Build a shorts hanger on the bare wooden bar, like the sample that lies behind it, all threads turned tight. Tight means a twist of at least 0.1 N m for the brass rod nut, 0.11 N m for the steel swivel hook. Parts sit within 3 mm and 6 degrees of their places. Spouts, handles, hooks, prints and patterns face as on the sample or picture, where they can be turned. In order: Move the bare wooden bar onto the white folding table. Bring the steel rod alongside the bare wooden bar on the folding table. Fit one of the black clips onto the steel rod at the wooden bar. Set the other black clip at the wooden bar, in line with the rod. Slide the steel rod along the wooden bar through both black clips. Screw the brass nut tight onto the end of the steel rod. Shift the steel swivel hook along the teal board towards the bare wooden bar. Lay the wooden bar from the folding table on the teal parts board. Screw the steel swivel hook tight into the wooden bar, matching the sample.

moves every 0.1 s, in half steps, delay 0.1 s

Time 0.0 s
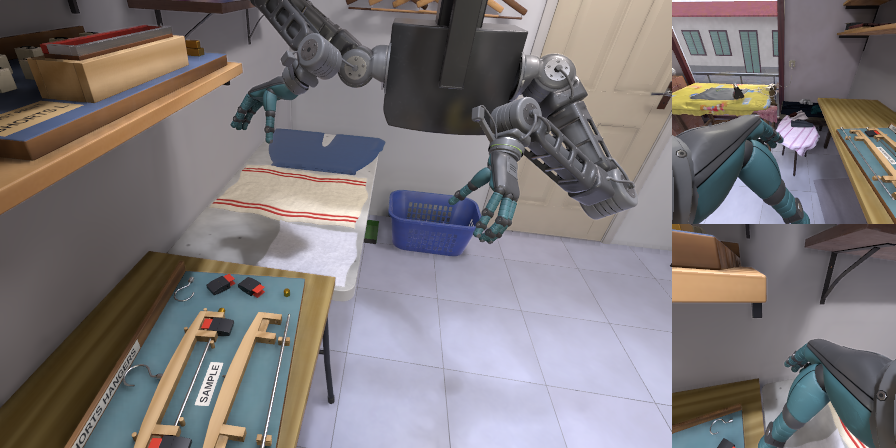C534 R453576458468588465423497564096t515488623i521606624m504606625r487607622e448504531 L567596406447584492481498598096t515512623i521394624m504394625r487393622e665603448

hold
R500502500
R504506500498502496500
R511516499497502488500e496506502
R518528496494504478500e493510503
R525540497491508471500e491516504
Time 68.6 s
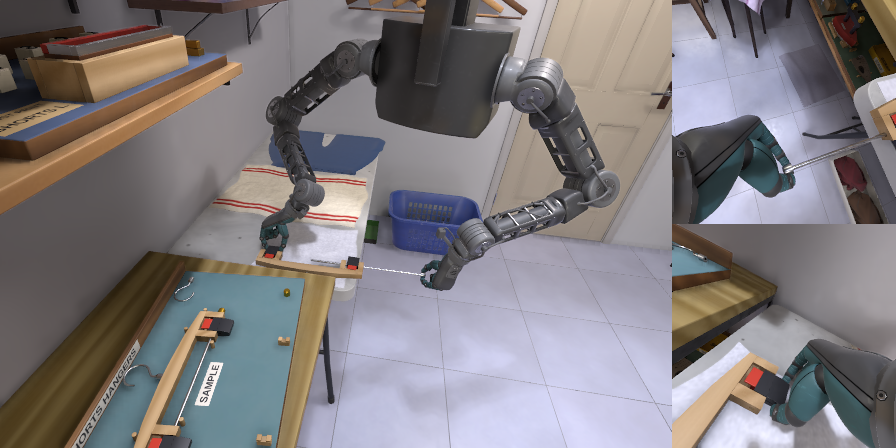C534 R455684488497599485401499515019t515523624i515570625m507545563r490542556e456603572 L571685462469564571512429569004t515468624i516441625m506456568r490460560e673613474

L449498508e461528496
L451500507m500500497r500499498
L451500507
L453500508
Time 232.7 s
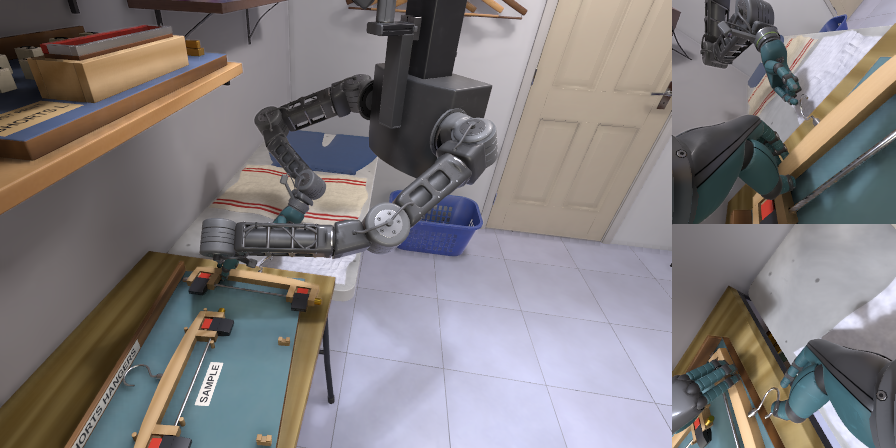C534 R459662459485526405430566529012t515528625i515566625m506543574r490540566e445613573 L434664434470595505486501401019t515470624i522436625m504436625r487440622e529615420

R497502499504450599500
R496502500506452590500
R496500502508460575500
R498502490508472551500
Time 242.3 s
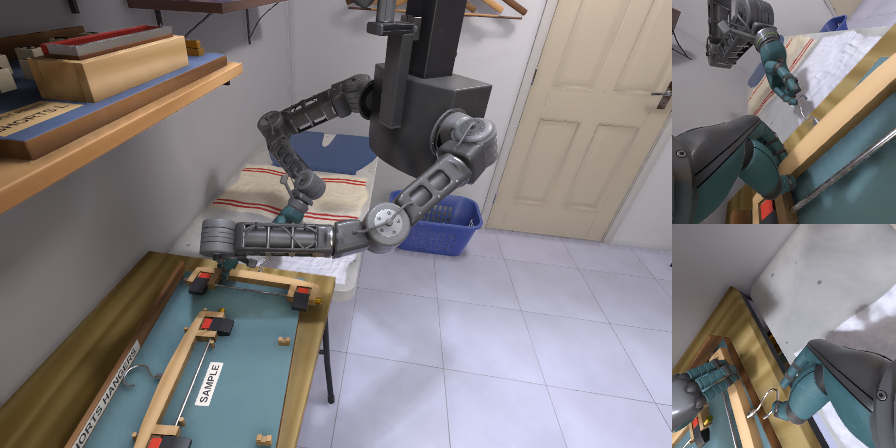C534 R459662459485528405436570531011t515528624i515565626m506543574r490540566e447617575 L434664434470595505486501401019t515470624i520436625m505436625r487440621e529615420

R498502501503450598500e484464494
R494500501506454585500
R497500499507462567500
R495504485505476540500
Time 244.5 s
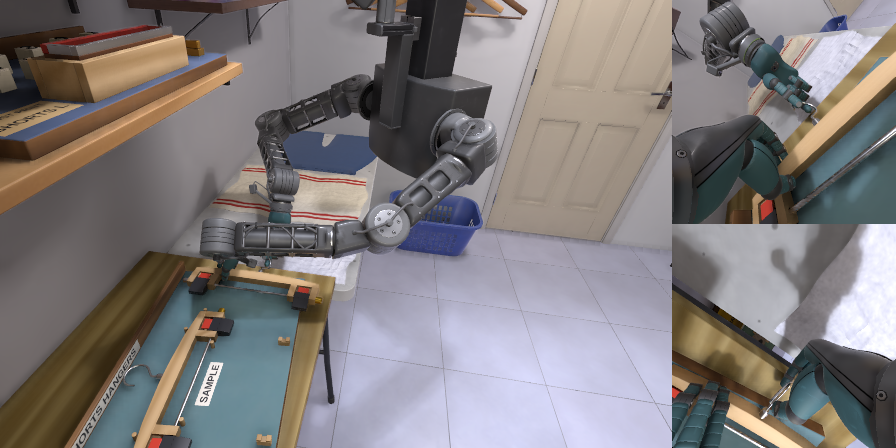C534 R457664450485535407506594534012t515528624i515566626m506543574r490540566e446615571 L434664434470595505486501401019t515470624i520436625m504436625r487440621e529615420

R501502502
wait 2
R500502500
hold
R500500500498502492500
R500500500494508472500
R496500502490514454500
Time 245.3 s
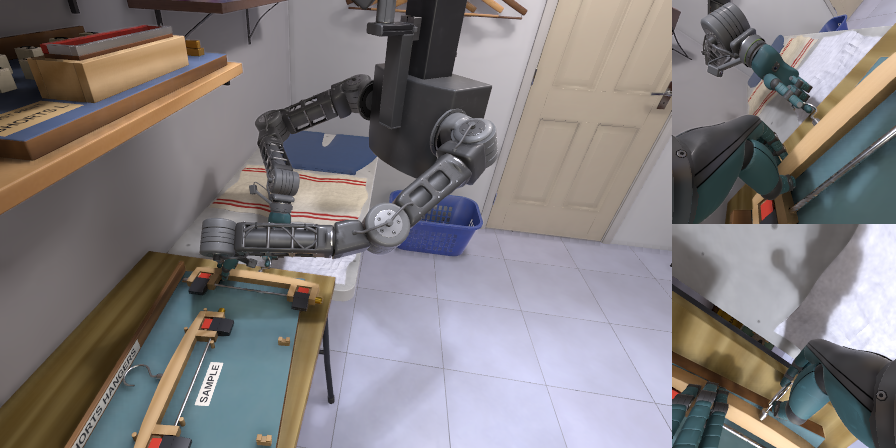C534 R457664450486535407510594533012t515528624i515566626m506543574r490540566e446616572 L434664434470595505486501401019t515470624i520436625m504436625r487440621e529615420

R497502503488518446500
R498500501489516452500
R500500500494510472500
hold
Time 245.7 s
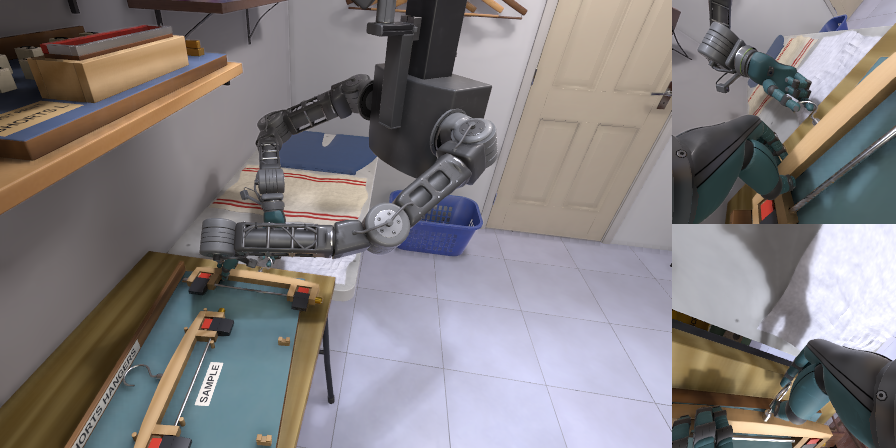C534 R457664450487533406544586524012t514528624i515566626m506543574r490540566e447618576 L434664434470595505486501401019t515470624i520436625m504436625r487440621e529615420

Rt501499501
hold
R500500500497502493500t501500500
R500502500492510473500
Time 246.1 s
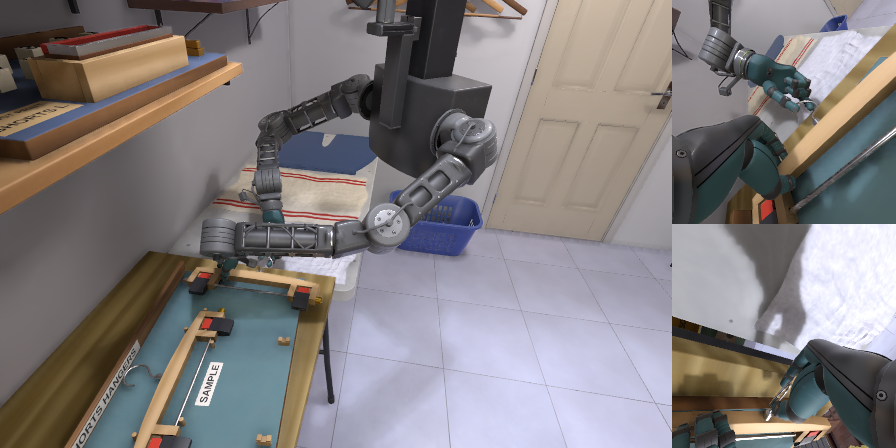C534 R457664450487532406546586523012t515528625i515566626m506543574r490540566e447618576 L434664434470595505486501401019t515470624i520436625m504436625r487440621e529615420

R501504502486516456500
R501504502483522448500
R499502503486520454500
R501502502492512473500
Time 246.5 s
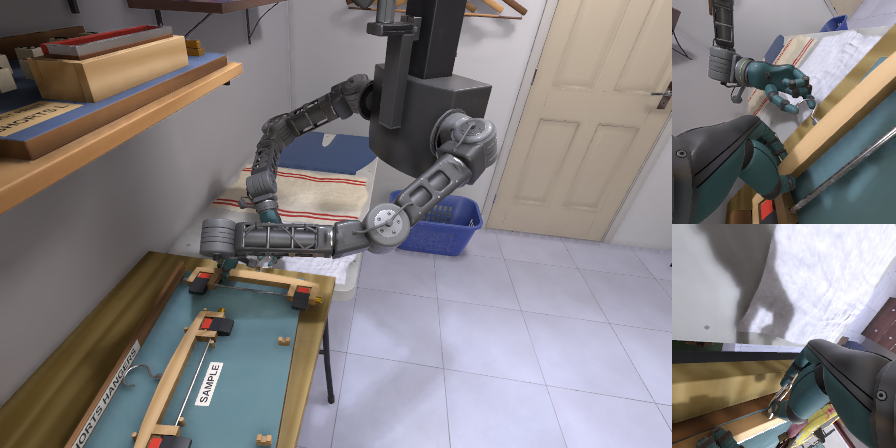C534 R457665450484528405574567507012t515528624i515566626m506543574r490540566e450624581 L434664434470595505486501401019t515470624i520436625m503436625r487440621e529615420

hold
R500500500
hold
R500500500497504493500
R502502499490512474500
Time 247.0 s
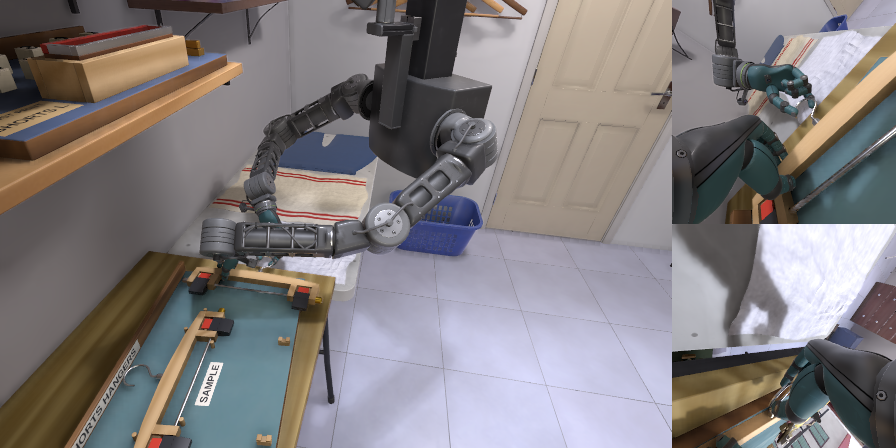C534 R456665450483527405578563504012t515528624i515566626m506543574r490540566e451625582 L434664434470595505486501401019t515470624i520436625m503436625r487440621e529615420

R503504501487522457500
R503504503486528449500
R503502501487524457500
R501502502493514475500 Lt500470488i501518493
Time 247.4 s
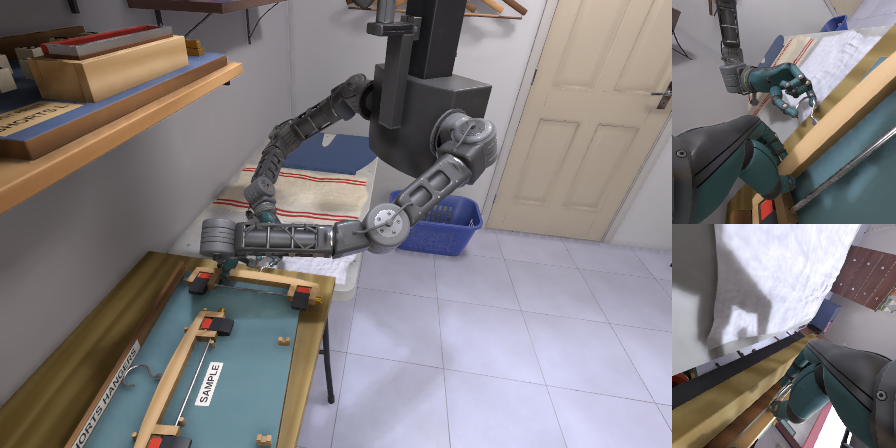C534 R457665450475525406592536485012t515528624i515566626m506543574r490540566e456631586 L434664434470595505486501401019t514470624i520436625m503436625r487440621e529615420

hold
hold
hold
R502500499498502496500
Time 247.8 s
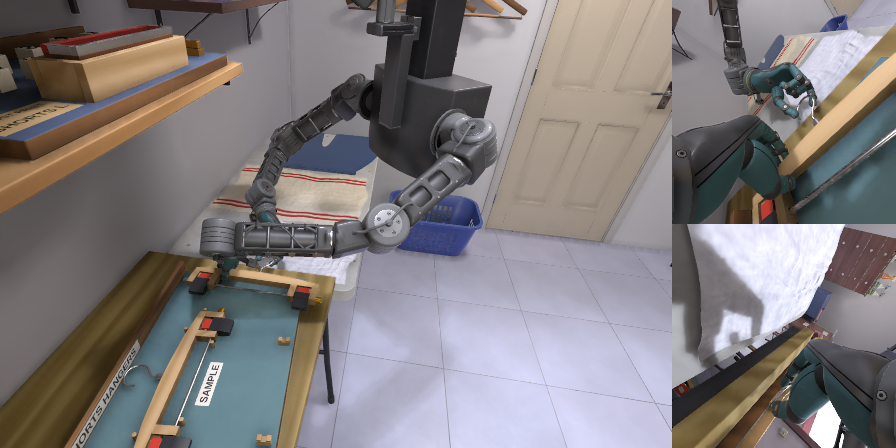C534 R456665450474525407593532483012t515528624i515566626m506543574r490540566e457632586 L434664434470595505487501401019t514470624i522436625m504436625r487440621e529615420

R502500499495512480500
R504500498491522462500
R504502500490528450500
R504500500491526451500
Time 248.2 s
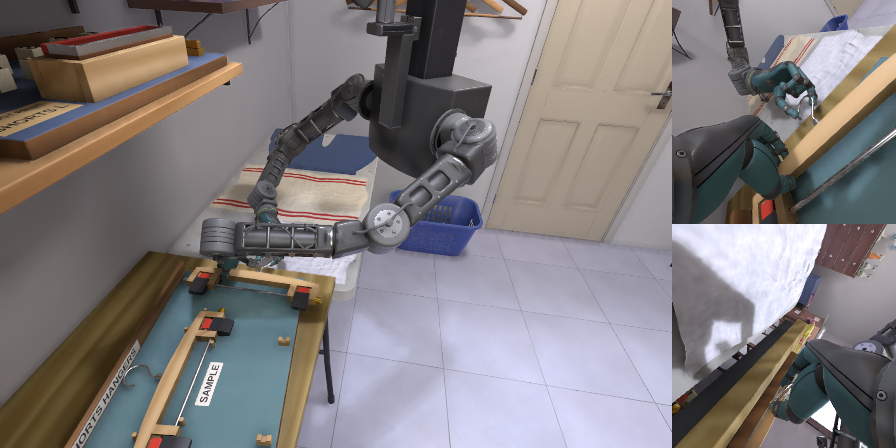C534 R457665450468527409595510470012t515528624i515566626m506543574r490540566e461637588 L434664434470595505487501401019t514470624i522436625m504436625r487440621e529615420

R503500501494516468500
hold
hold
hold
